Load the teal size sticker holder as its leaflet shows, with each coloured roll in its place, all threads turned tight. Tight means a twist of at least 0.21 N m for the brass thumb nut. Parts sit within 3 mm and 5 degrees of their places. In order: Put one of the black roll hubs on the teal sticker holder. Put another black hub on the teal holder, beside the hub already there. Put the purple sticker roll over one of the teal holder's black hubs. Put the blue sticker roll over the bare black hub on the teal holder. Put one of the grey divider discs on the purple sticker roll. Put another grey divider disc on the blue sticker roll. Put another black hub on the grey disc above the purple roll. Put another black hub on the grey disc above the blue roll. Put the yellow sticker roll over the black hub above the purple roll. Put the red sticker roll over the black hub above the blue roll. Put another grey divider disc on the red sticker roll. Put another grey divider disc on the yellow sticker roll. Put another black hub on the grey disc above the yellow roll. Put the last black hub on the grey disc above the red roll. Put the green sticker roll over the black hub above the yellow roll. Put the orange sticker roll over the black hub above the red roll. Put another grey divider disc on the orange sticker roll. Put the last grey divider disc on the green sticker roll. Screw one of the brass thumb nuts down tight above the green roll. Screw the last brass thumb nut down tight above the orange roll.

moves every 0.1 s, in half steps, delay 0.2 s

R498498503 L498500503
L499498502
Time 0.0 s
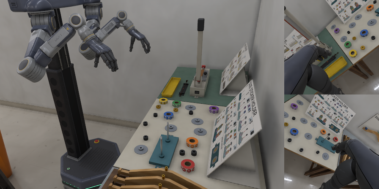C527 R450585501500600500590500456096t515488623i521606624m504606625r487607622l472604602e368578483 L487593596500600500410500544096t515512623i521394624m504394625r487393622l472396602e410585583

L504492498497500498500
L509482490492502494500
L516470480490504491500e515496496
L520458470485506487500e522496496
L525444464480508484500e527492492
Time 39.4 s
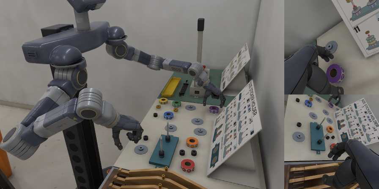C527 R479622402501600500579499562044t515517624i524576625m506576625r490540566l479539559e394608391 L595661530499600500401499517076t515499624i524408626m507408625r490460566l479460559e512613590

hold
hold
hold
hold
hold
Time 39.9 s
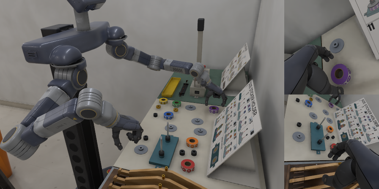C527 R479622402501600500579499562044t515517624i524576625m506576625r490540566l479539559e394608391 L597661532500600500401500513076t515499624i524408626m507408625r490460566l479460559e512613589

L498498499
hold
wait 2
L496516499t500494500i500504500m500505500
L494532498e498508496
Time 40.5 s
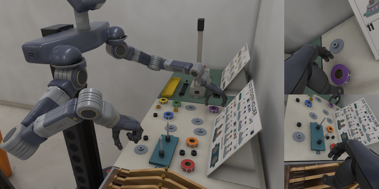C527 R479622402501600500579499562044t515517624i524576625m506576625r490540566l479539559e394608391 L597661532500600500401500513076t515499624i524408626m507408625r490460566l479460559e512613589

L494532498i500504500m500505500
L497518501t500495500i500505500m500505500
L497508501t500495500m500505500
Lt500495500i500505500m500505500
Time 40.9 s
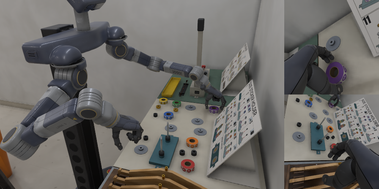C527 R479622402501600500579499562044t515517624i524576625m506576625r490540566l479539559e394608391 L596667531500600500401500513065t515493624i524413626m507414625r490460566l479460559e512615588

Lt500495500i500505500m500505500
Lt500496500i500505500m500505500
L499500502t500496500i500505500m500505500
Lt500501500i500505500m500501500
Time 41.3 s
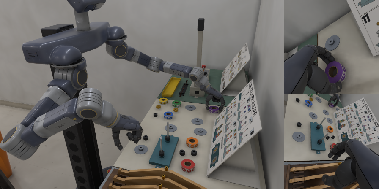C527 R479622402501600500579499562044t515517624i524576625m506576625r490540566l479539559e394608391 L596668531500600500401500513053t515487624i524419626m507419626r490460566l479460559e511615588

Li500505500
Lt500496500i500501500m500502499
L499498502t501488499i499503500m500506499r500500498l500500499
L499490502t501481498i499506499m500508498r500500497l500500497
L499480502t501481497i499507498m500509498
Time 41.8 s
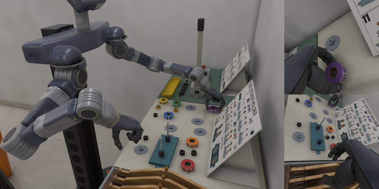C527 R479622402501600500579499562044t515517624i524576625m506576625r490540566l479539559e394608391 L596668531500600500401500513051t515487624i524422626m507421625r490460566l479460559e511615588

L499464502t501482497i499509498m499510498r500500497
L494454498r500500497l501499498
L479458481l501499498
L459470460500502500500m500510498r500500497l501499498
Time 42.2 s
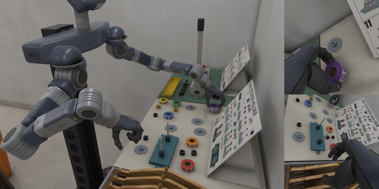C527 R479622402501600500579499562044t515517624i524576625m506576625r490540566l479539559e394608391 L596661531500600500401500513049t515486624i523422625m506421625r490460562l479460556e512613589

L442472444l500500498e507496493
L429470433502502501500r500499497l500500498e512494486
L425466428502504501500e515496478
L425464428500506500500t500482497r500499498l500499498e518496473
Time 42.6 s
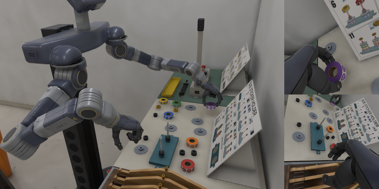C527 R479621402501600500579499562044t515517624i524576625m506576625r490540566l479539559e394608391 L584654519500600500401500514049t515486624i523422625m506421625r490460559l479459553e513612588

L425464428500510500500e519494472
L424464430500514500500e521492468
L423462431499518502500r499499499e522490467
L423462431499522502500e523488462
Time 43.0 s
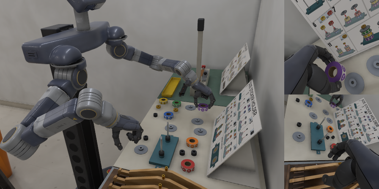C527 R479622402501600500579499562044t515517624i524576625m506576625r490540566l479539559e394608391 L569647503501600500402501521049t515486624i523422625m506421625r490459557l478459551e517611582

L423464431500524500500e524486458
L422466433500522500500e522486452
L419472434501520503500e522488445
L419476434501518503500e521488437
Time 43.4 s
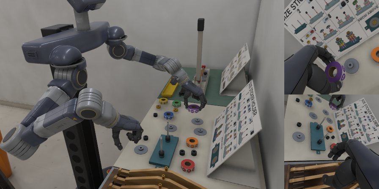C527 R479622402501600500579499562044t515517624i524576625m506576625r490540566l479539559e394608391 L552639487501600500407501537049t515486624i523422625m506421625r490458556l478458551e522608573

L419478434500512500500e519490429
L417482434498508499500e515488421
L419488438
L425492442
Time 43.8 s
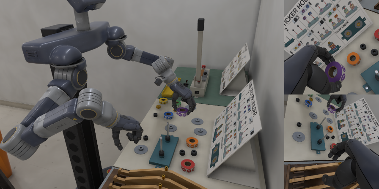C527 R479622402501600500579499562044t515517624i524576625m506576625r490540566l479539559e394608391 L535635472500600500411500546049t515486624i523422625m506421625r490458556l478458551e527606558

L439496454500502500500
L456498468500504500500
L477498487
L492498497
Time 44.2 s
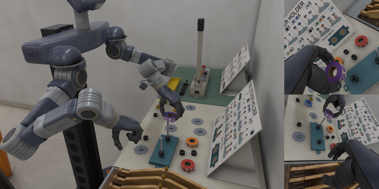C527 R479622401501600500579499562044t515517624i524576625m506576625r490540566l479539559e394608391 L522634461501600500412500547049t515486624i523422625m506421625r490458556l478458551e527605543

L499498502499500502500
hold
L499500504
L497508505
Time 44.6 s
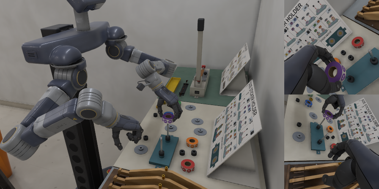C527 R479622402501600500579499562044t515517624i524576625m506576625r490540566l479539559e394608391 L521633460500600500412500548049t515486624i523422625m506421625r490458556l478458551e527605542

L496516507e500502507
L498514506t499482497i500509499r500499499
L499510504
L499510504
